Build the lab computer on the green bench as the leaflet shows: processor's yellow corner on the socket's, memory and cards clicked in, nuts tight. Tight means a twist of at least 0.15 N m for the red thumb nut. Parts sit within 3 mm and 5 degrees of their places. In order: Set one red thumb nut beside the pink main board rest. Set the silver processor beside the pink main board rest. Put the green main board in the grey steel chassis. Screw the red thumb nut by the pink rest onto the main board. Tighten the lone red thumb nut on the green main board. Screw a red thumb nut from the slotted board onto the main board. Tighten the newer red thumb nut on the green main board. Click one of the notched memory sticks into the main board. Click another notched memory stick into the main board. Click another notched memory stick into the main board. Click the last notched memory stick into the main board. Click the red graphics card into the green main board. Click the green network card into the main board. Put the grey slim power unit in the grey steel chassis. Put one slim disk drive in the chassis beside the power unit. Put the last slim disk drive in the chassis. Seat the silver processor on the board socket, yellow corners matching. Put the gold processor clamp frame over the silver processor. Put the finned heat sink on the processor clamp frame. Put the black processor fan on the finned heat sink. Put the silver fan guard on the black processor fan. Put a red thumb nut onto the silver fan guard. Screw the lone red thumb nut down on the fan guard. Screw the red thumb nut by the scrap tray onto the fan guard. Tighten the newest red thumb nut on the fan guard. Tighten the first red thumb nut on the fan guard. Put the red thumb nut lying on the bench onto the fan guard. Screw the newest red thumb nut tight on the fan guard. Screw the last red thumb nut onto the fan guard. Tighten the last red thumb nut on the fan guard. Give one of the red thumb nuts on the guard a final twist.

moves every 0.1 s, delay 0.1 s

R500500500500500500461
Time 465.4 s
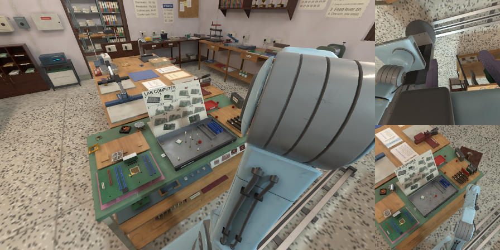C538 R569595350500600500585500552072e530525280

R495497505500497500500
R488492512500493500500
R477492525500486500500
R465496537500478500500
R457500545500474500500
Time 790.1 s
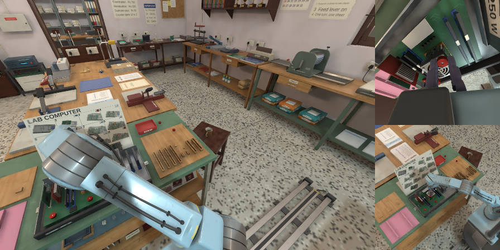C538 R387649350499600500600501502019e445569300

R502499504500554500500e489511485
R503499503500550500500
R502500502500532500500
R501500501
hold
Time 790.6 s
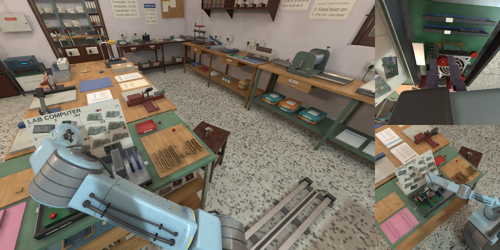C538 R388649351500600500573500431019e440574294

hold
R500500500500501500510
hold
R500500500500500500500
hold
R500496500
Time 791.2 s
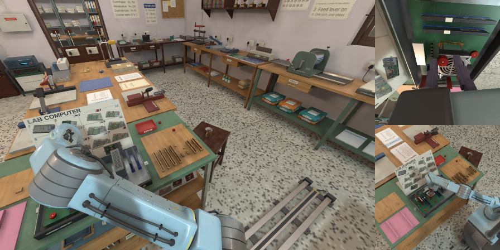C538 R388649351500600500572500431028e440574294

R499490501
R499488501
hold
hold
hold
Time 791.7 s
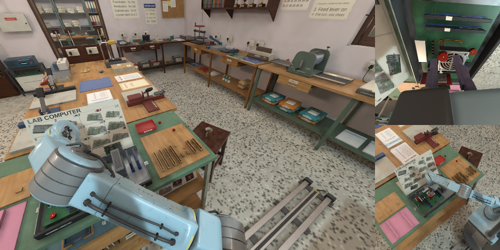C538 R387646351500600500572500431028e441573294

R500494499500491500500
R500489497500479500500
R501491494500465500500
R501498493500453499500
R500500492500447499500
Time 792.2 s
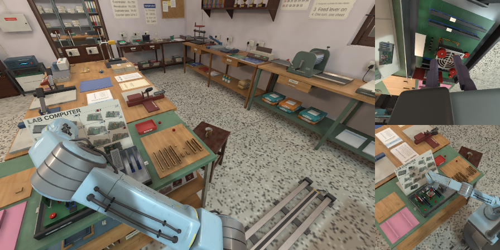C538 R388643350499600500590501456028e444569295

R500500492500447500500
R500500492500448500500
R500500493500448500500
R500501492500447499500e507494507
R500500492500447499500e507494506
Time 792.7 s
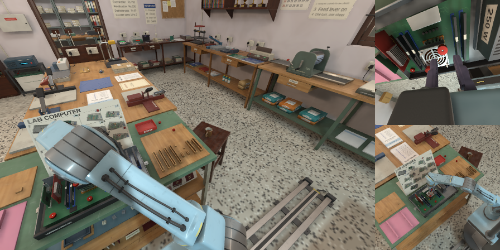C538 R388643346499600500585501553028e450563301

R500500492500448500500e508494508
R501500493500448500500
R501500492500448500500
R500500492500448500500
R500501492500447500500
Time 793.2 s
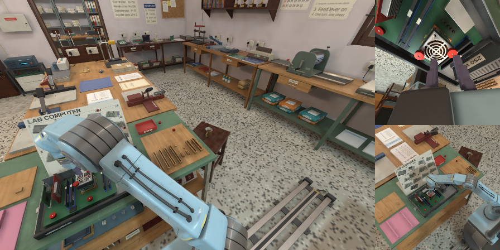C538 R388643342499600500501500600028e454560305

R500500492500447500500
R501500492500448500500
R501500492500448500500
R500500492500448500500
R500500493500447500500
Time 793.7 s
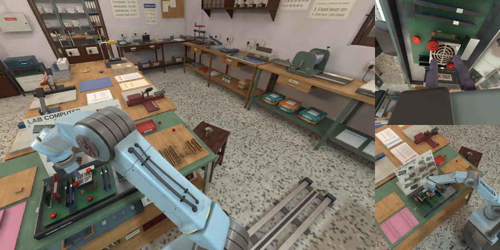C538 R388643337499600500415500553028e458559311

R500503492500447500500e504500508
R500506493500452500500e502502507
R500511495500469500500
R499515499500489500500
R499513500
